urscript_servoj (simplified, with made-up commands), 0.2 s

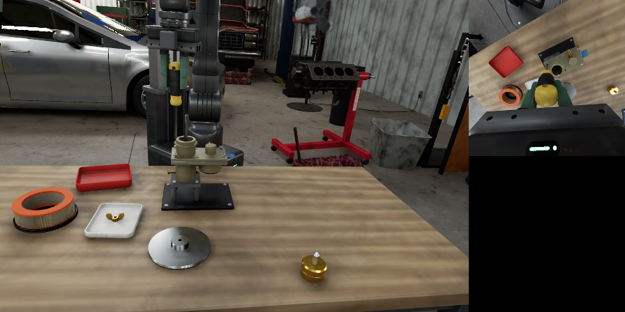R joints 47 12 79 0 89 -164, 282 -339 297, -1 0 -100, 89 45 -1, 31. Torso joints 385. Base. Camera 863 -846 439, -56 73 -39, 77 63 7
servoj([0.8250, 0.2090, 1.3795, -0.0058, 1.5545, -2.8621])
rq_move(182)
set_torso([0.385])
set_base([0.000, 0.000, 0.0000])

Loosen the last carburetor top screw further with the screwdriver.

servoj([0.8235, 0.2131, 1.3930, -0.0052, 1.5379, -2.8257])
rq_move(204)
